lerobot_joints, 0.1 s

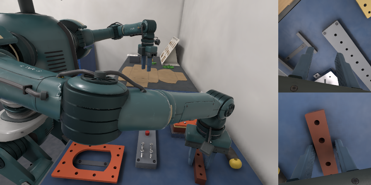R joints 86 21 -101 57 -87 77 -44, 595 -167 816, 0 -1 -100, -98 18 0, 38. L joints 100 64 -89 113 -82 98 -93, 408 287 977, 0 0 -100, 61 -79 0, 40. Torso joints 338. Base. Camera 416 -497 1202, -5 90 -43, 100 7 4
{"right_j1.pos": 86.0, "right_j2.pos": 20.9, "right_j3.pos": -101.2, "right_j4.pos": 56.8, "right_j5.pos": -86.6, "right_j6.pos": 77.4, "right_j7.pos": -43.7, "right_grip.pos": 34, "left_j1.pos": 100.4, "left_j2.pos": 64.3, "left_j3.pos": -88.8, "left_j4.pos": 113.2, "left_j5.pos": -81.6, "left_j6.pos": 97.9, "left_j7.pos": -92.9, "left_grip.pos": 36, "t1.pos": 338.2, "forward.pos": 0.0, "left.pos": 0.0, "turn_left.pos": 0.0}

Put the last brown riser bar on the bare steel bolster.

{"right_j1.pos": 85.9, "right_j2.pos": 21.0, "right_j3.pos": -101.0, "right_j4.pos": 56.6, "right_j5.pos": -86.2, "right_j6.pos": 77.6, "right_j7.pos": -44.2, "right_grip.pos": 0, "left_j1.pos": 100.4, "left_j2.pos": 64.3, "left_j3.pos": -88.7, "left_j4.pos": 113.2, "left_j5.pos": -81.6, "left_j6.pos": 97.9, "left_j7.pos": -92.9, "left_grip.pos": 36, "t1.pos": 338.2, "forward.pos": -0.1, "left.pos": 0.0, "turn_left.pos": 0.0}
